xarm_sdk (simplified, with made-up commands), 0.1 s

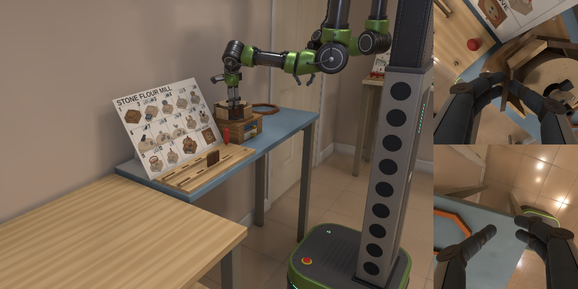R 436 -357 962, 0 0 -100, -93 -38 0, 26, tips 0 -22 146, 12 20 147, -12 21 147. L 473 250 985, 4 -9 -100, 72 -69 9, 3, tips 0 11 145, 12 -9 147, -12 -10 146. Base. Camera -341 1395 1387, 57 -73 -38, -79 -61 -3
right.set_servo_cartesian([435.5, -356.6, 962.0, 180.0, -0.2, -67.8])
right.set_gripper_position(172)
right.move_thumb(0.0, -21.9, 145.7)
right.move_index(11.5, 20.4, 146.5)
right.move_middle(-11.5, 21.0, 146.7)
left.set_servo_cartesian([473.5, 250.3, 984.7, 175.0, 2.0, 46.0])
left.set_gripper_position(22)
left.move_thumb(0.0, 11.4, 144.9)
left.move_index(11.5, -8.6, 146.6)
left.move_middle(-11.5, -9.5, 146.5)
base.move(0.0, 0.0, 0.0)

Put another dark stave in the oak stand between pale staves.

right.set_servo_cartesian([435.4, -356.6, 962.0, 180.0, -0.2, -67.8])
right.set_gripper_position(174)
right.move_thumb(0.0, -22.5, 145.2)
right.move_index(11.5, 20.7, 146.6)
right.move_middle(-11.5, 21.5, 146.8)
left.set_servo_cartesian([475.1, 248.9, 972.3, 175.1, 1.8, 46.2])
left.set_gripper_position(0)
left.move_thumb(0.0, 2.2, 141.2)
left.move_index(11.5, -1.0, 143.4)
left.move_middle(-11.5, -2.8, 143.4)
base.move(0.0, -0.2, 0.0)
